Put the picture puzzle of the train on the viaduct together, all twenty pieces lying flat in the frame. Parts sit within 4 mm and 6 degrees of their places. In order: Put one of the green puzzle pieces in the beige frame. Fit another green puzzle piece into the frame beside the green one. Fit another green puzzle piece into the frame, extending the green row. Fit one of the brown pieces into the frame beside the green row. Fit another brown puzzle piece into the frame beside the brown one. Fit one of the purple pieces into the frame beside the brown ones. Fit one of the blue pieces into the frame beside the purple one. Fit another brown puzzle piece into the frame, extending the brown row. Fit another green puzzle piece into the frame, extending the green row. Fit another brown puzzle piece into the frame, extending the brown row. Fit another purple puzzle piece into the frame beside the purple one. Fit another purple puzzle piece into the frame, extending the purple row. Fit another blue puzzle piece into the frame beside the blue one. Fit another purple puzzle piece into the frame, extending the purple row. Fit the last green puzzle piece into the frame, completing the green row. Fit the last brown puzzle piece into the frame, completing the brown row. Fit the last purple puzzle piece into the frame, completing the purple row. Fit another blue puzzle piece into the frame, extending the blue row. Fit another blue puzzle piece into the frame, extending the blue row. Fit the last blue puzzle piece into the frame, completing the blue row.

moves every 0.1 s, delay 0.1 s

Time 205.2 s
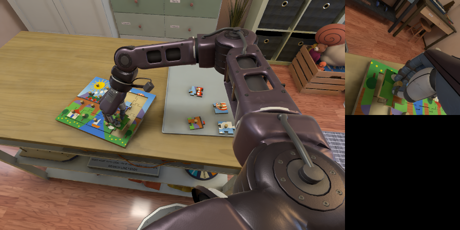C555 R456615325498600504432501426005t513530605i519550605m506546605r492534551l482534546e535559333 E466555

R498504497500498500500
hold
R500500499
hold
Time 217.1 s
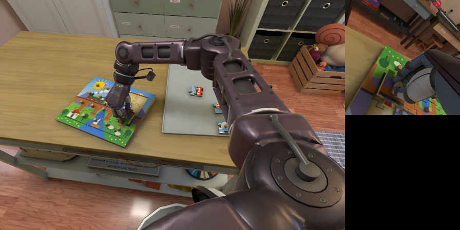C555 R459621334499600499449499414005t513530604i520547605m506547605r492535550l482534545e528563332 E466555

R500506499
R500505499t501506498
R500504499
R500504499
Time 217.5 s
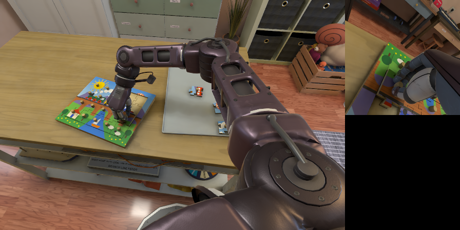C555 R459623334499600499449499414005t513530604i520547605m506547605r492535550l482534545e527564332 E466555

R500504499
hold
hold
hold
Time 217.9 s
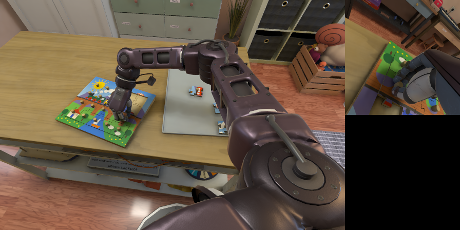C555 R459625334499600499449499414005t513530604i520547605m506547605r492535550l482534545e527565332 E466555

Rt500503499i500499499m500498499
R500498499t500501500i500499500m500499500
R500497499t500498500i500502500m500502500
R500496498t500496500i500504500m500505500
R500494498t500489500i501513500m500512499r500500501l500500501e502493501
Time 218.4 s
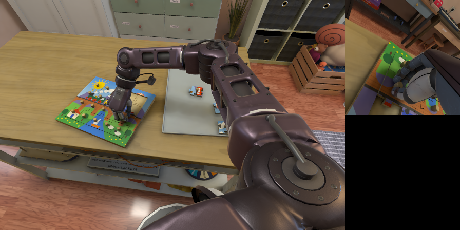C555 R459624334499600499449499414007t513528604i520548605m506547606r492535550l482534545e527565332 E466555

R500490499t500489500i500513500m500513500r500500502l500499503
R503483501500502500500t500493500i499509500m500509500
R508477503500504500500i499503500l500499503
R520477509500508500500r500500502
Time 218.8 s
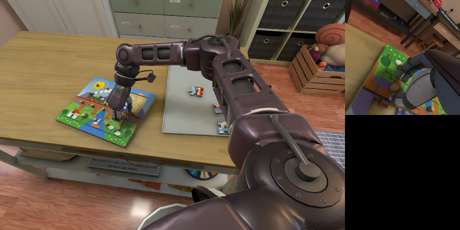C555 R460619335499600499448499415030t513518604i520561605m506561605r492535552l482533548e530561333 E466555

R533481516500511500500
R545487523500513500500l501500501
R550493526500514499500r500500501e545493493
R553497527500515499500r500499502e545493490
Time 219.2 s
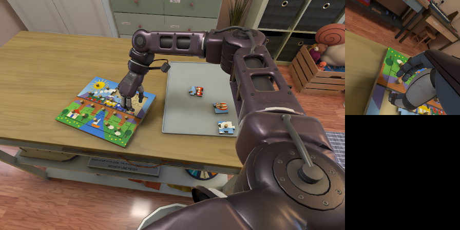C555 R474612342499600499435499424030t513518604i520561605m506561605r492535554l482532549e547558331 E466555

R553499527501515499500r500499501l500500501e541494489
R553500527501515500500e539496487
R553499527500515500500r500500501
R554500528500515499500
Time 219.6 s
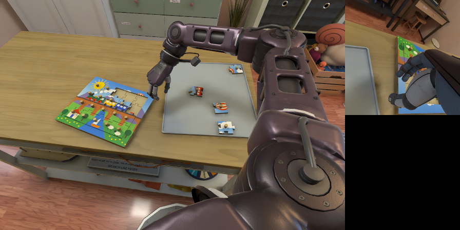C555 R496612353499600500421499439030t513518604i520561605m506561605r492534555l482532550e563555326 E466555

R552501527500514499500
R548503525500514499500
R544505522500512499500
R535508518501510499500
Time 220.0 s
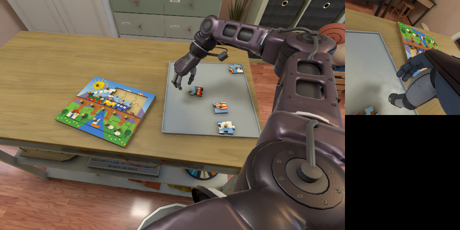C555 R514612363499600500411499454030t513518604i520561605m506561605r492534556l482532550e569556322 E466555

R525512513501508500500
R514512507500506500500
R506510503
R501505500
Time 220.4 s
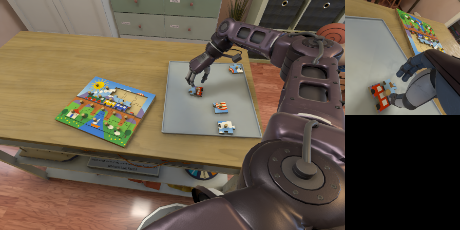C555 R526617369500600500406499465030t513518604i520561605m506561605r492534556l482532550e572557321 E466555

R500501499501501499500
hold
R499499499500500500500
hold
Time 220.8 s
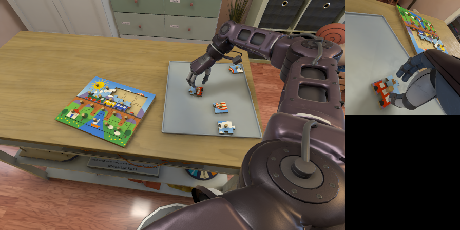C555 R526618369500600500406500467030t513518604i520561605m506561605r492534556l482532550e572558321 E466555

hold
hold
R500504499t499505500i500495500m500495500
R499510498e497500502
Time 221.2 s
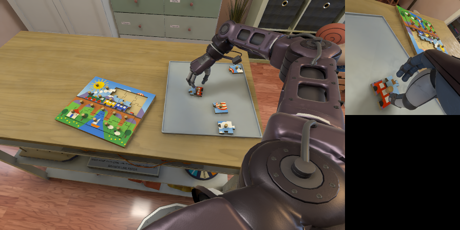C555 R526618369500600500406500466030t513518604i520560605m506561605r492534556l482532550e571558321 E466555

R499514499i500495500m500495500
R499515499t500504500i500495500m500495500
R499513499t500504500i500495500m500495500
R499509499i500495500m500495500
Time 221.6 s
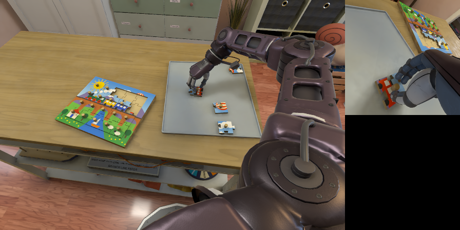C555 R526625369500600500406500466016t512524604i520553605m506553605r492534556l482532550e570559322 E466555

Rt500504500i500494500m500495500
Rt500504500m500495500
Rt500504500
Rt500501500m499499500
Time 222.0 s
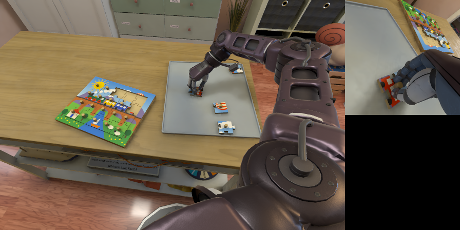C555 R526626369500600500406500466008t512528604i520548606m506548605r492534556l482532550e569560322 E466555

Rt501505499i499496499m499498499r500500498l500501499
R500499499t501505498l501500498
R500496499t501506498i499496499m500496499r500500497
R500492499l500500498
R499485499i500496499m500497499r500500498l500500498
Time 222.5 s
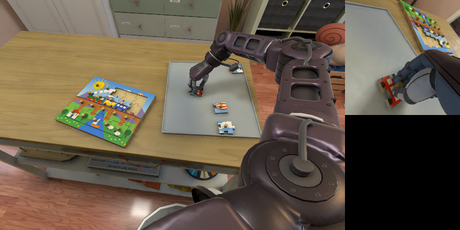C555 R526624369500600500406500467005t513529604i520547606m505546605r492534553l483533548e570559321 E466555

R499481499r499500498l500500498
R499480499t500504499i500497499m500499499r499500498l500501498
R500484499r500501498
R500490499r500501499
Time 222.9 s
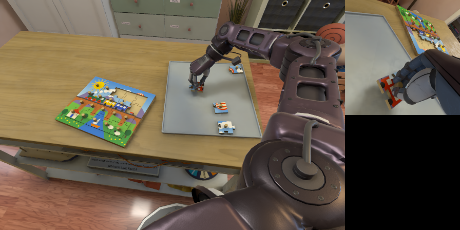C555 R526618369500600500406500466005t513529604i520546606m505547605r491534551l482533546e571557321 E466555

Rm500498499
R499499499
hold
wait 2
R499497499500501500500
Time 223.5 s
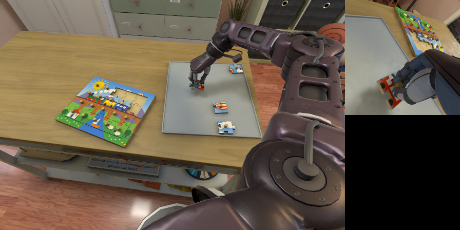C555 R526616369500600500406500467005t512529604i520546606m505547605r492535550l482534546e572556321 E466555

R498495498500503500500
R495493497500507500500
R490492495500510500500
R484492493500514500500
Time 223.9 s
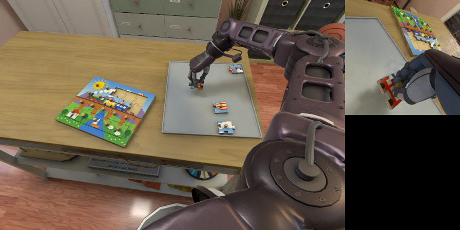C555 R525615368500600500404500473005t512529604i520546606m505547605r492535550l482534546e573556320 E466555

R479493491500517500500
R476495490500519501500
R474496489500520501500
R474497489500521501500
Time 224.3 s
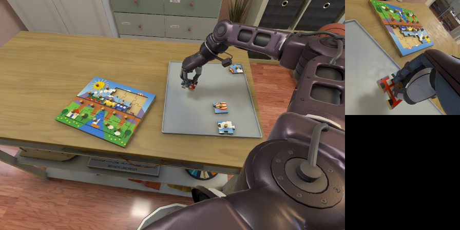C555 R516612365500600500400500496005t512529604i520546606m505547605r492535550l482534546e577554317 E466555

R473498488500521500500
R473499488500522500500
R473499488500522501500t501505499i499497499
R473499489500522501500t501506499
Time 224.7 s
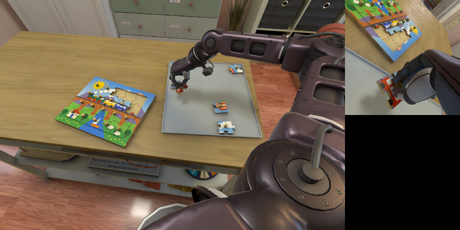C555 R506612361500600500403500526005t512529604i520546606m505547605r492535550l482534546e578554316 E466555

R473499489500521501500i499496499m500497499e492495507
R473500488500521501500r500500499e489497508
R472499488500521501500
R473500488500522501500t501504499i499497499m500498499
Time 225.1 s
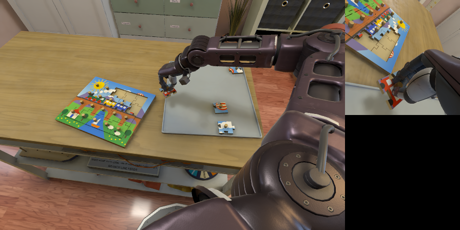C555 R493612356499600500417499555005t512529605i520546606m505546605r492535550l482534546e574553320 E466555

R473499490500522501500t501503499i499498499r500500501
R473499490500522501500m500499500l500500501
R473499489500522501500t501502499r500500502
R473500489501522501500r500500502l500500502
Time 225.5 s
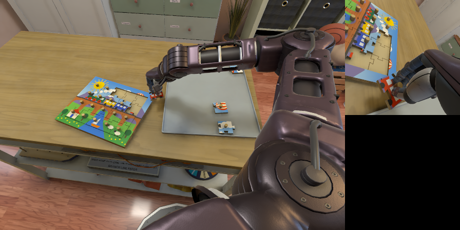C555 R483612352498600501437498578005t513528605i520546606m506547606r492535551l482534546e565555325 E466555

R473500489501521500500t501503499
R473502488500521500500t501506499m500498499e460503514
R473502488500521501500t501507498i499497499r500500499l501500499e458497513
R474503489500521501500i499496499r500500498e455492511
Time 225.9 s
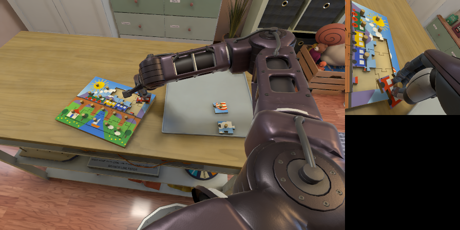C555 R473613349498600502459497591005t513529605i520546606m506546605r492535552l482534548e553557329 E466555

R476505490500519500500l500500498e455484509
R481507492500516500500t500505499
R487508494501512500500e466482503
R493506496500509500500t500504499i499497499
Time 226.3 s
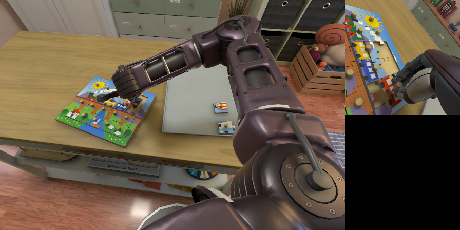C555 R465615346498600503483497598005t513529604i520546606m506546605r492535550l482534546e536553333 E466555

R497503498500505500500l501500501
R499503498t500503499i500498499r500500501
R500501499500501500500m500499499
Rt500502499r500500502l500500501
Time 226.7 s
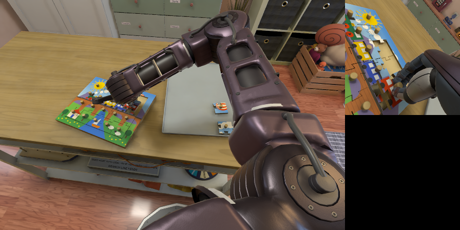C555 R464617345498600503489497599005t513528605i520546606m506546605r492535551l482534546e530551334 E466555

Rt501503499l500500501
Rt501506498m499498499
R500501499r500500499
R500506500500499499500t501506499i499497499l500500499
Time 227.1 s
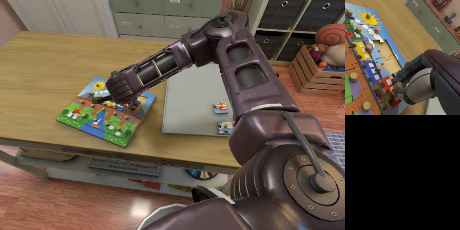C555 R464617345498600503490497599005t513529604i520546606m505547605r492535552l482534547e530551334 E466555

R499509500499498499500t500505499
R499511500
R499509499
R500507498
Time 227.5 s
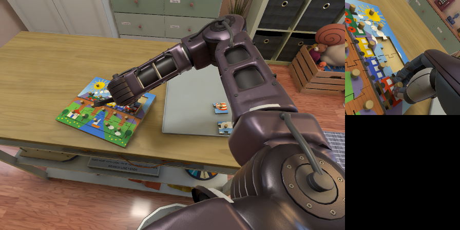C555 R464621346499600502488498599005t513529604i520546606m505547605r492534551l482534546e529552334 E466555

R500505499
R500505499
R500505499
R500505499
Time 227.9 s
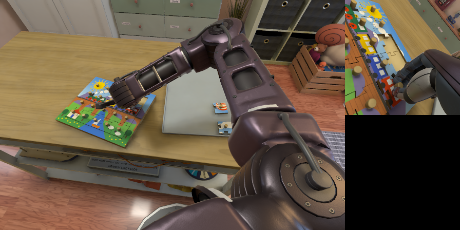C555 R463623346499600502488498599005t512529604i520546605m505546605r492534551l482534546e529554334 E466555

R500506499
Rt502507498r500500499l500500499
hold
hold
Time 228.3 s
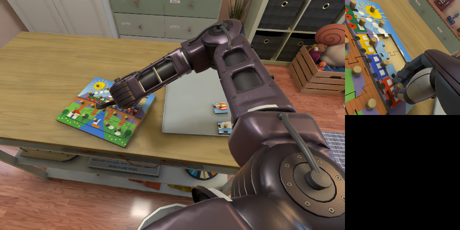C555 R463623346498600503488497599005t512528605i520545605m505546605r492534551l482534546e529555334 E466555

R499500499r500501499
R500495499500500500500e498492500
R500491499e500485501
R500487499t501505499e499485501
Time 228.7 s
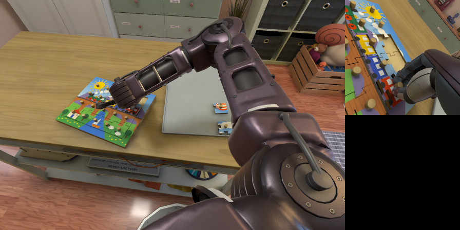C555 R464623346498600503488497599004t513529604i520546606m505546605r492535550l482534545e529554333 E466555

R500487498
R500487499r500499501
R500492499t500505499e500488500
Re499490500
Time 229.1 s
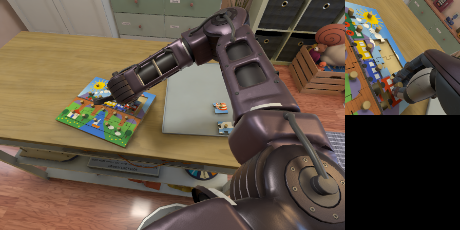C555 R464618346498600503488497599004t513529605i520546606m505546605r492535550l482534545e529549334 E466555

R499499499
hold
Rt501504499l501500501
R499502498499500499500t501503499i499498499m500499500
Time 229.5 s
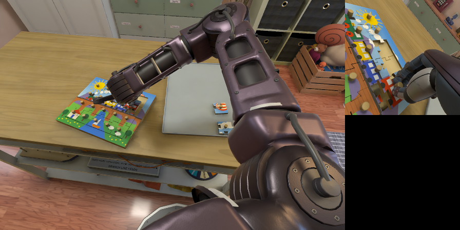C555 R464618346498600502488497599005t512529605i520546606m505546605r492534551l482534546e529547334 E466555

R499506498498500499500r500500501
R499509498497500499500t500503499l500500501e496498500
R499510499t500504499r500500501e494497499
R499509499t500505498i500497499m500498499e496497500
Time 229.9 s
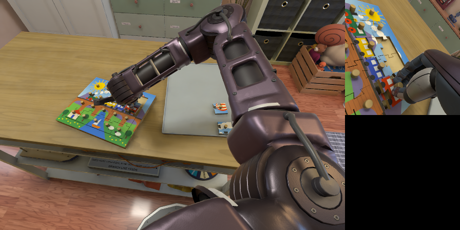C555 R463621345499600499488501599005t512529605i520546605m505547605r492534552l482534547e527547334 E466555

R500508499
R500504499r500500499
R500506498l500500499
R500504499
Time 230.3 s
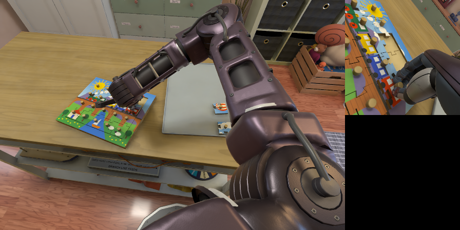C555 R463624345499600499488501599005t512529604i520546605m505546605r492534551l482534547e526548334 E466555

R500506499
R500507499t501506499i499497499
Rr499501499
Rl500501499
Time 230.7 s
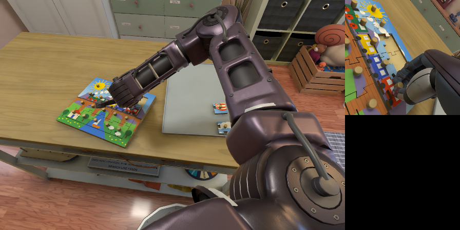C555 R463624346498600500488500599004t512529604i520546605m505546605r491535550l482534545e526548334 E466555

hold
Rm500498499
R500506499
R500501499
R500496499
R500491499
R499487499
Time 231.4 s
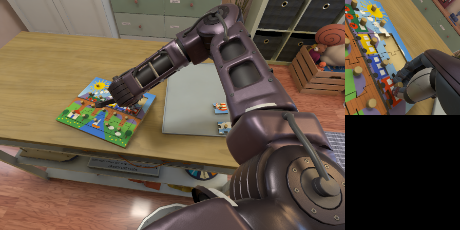C555 R463623345499600499488501599004t512529604i520546605m505546605r491535550l482535545e526548333 E466555

R500487498t501505499m500498500e500489499
R500489499l501499500e500487499
R500493499e499490499
R499496499r500500501l501499501e501495500
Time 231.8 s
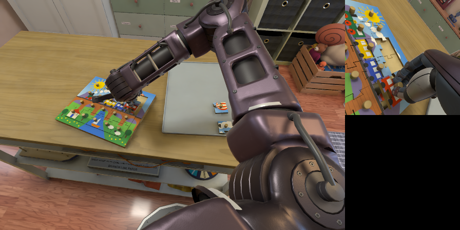C555 R463617345499600499488501599004t513529605i520546605m505547606r491535550l482534545e526542333 E466555

Rt500504499
Rt500503499i499498499m500499499r500499501
Rr500499501l500500501
R500502499501500499500t500502499i500498500r500499502
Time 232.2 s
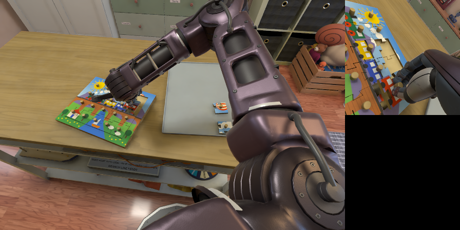C555 R463617345499600499488501599005t512529605i520546605m505547606r491535551l482533546e526542333 E466555

R500506499503500496500t501503499i500498500l500500501e489499499
R500509499504500495500t501505498i499497499m500498499r500500501e486499499
R500510499r500501499e486498498
R500509499l500500499e492501499
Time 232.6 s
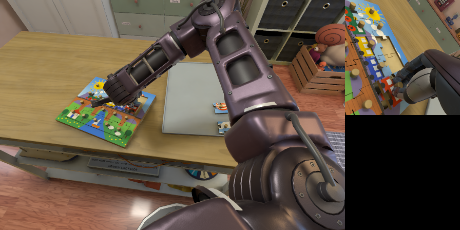C555 R464620346504600503488498599005t513529604i520546606m505547605r491534553l482533547e523542333 E466555

R500507499e498501500
R500505499
R500505499
R500505499
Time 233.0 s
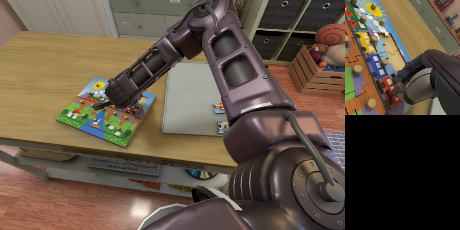C555 R464623346504600503488498599005t513529604i520546605m505547605r491535551l482533546e521543333 E466555

R499505499
R499504499
hold
Ri500496499m500497499r500500499
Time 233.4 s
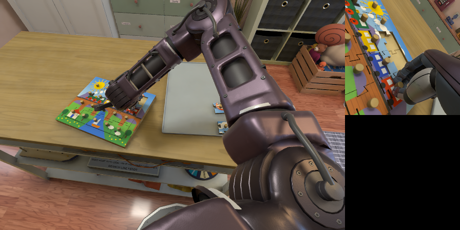C555 R463624346504600503488498599004t512530604i520546606m505547605r492535551l482533546e520544333 E466555

Rt500505499
Ri499496499l501501499
Rr500500499
R500499499t501506499
R500495499
R500490499
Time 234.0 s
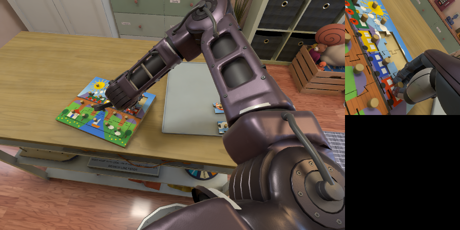C555 R463624346504600503488498599004t512530604i520546606m505547605r492535550l482534545e520544333 E466555

R500486499t500504499m500498499
R500485498
R499486499i500497499
R499491499t500503499r500500501l500499501
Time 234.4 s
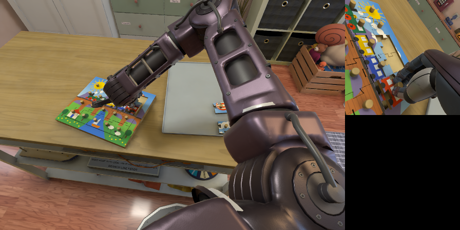C555 R464619346504600503488498599004t512529604i520546606m505547605r492535550l482534545e522540333 E466555

Ri500498499
Rr500500502
Rl500500501
Rt501505499i499497499
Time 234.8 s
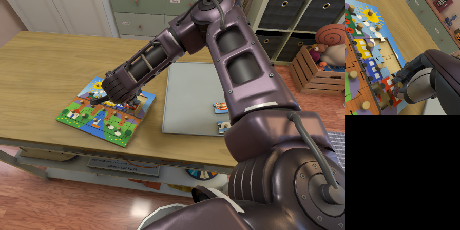C555 R463617346504600503488498599005t512529604i520546605m505547605r492535551l482533546e522540333 E466555

R500502499500501501500
R500506499499503504500r500500499
R500509499498503505500l501500499
R500510499e502506501
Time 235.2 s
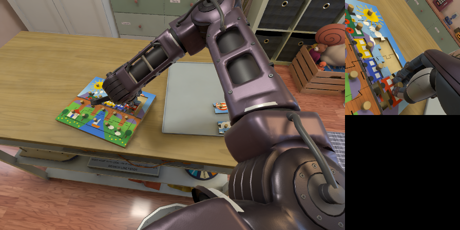C555 R463619346501600502490498600004t513529605i520546605m505547605r492535552l482533547e523542333 E466555

R499509499e497503500
R499507499t500504499
R499505498t500503499i499498499
R500504498l500500501
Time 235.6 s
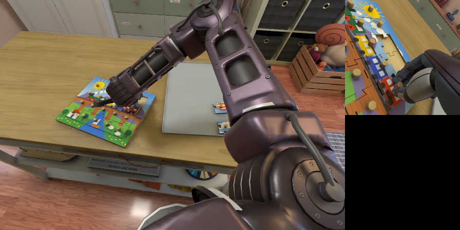C555 R463622346499600501491499600004t512529605i520546605m505547605r492535551l482533546e523543333 E466555

R500505498r500500501
R501507499t501504499i499497499
R501508499500500500500t501505499i499496499m500497499r499500500
Rr500500499l500500499
